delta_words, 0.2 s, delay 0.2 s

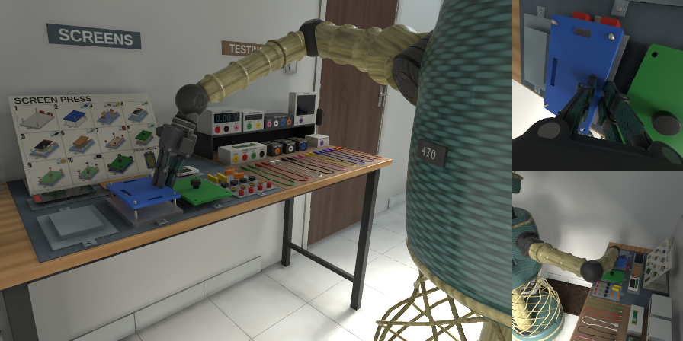R -242 291 838, -31 91 -27, 69 41 60, 16. Base. Camera 349, 1 29 96, 100 -3 0

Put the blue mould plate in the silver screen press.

R down 9 away 1 tipaway 0 close 16 B500500500
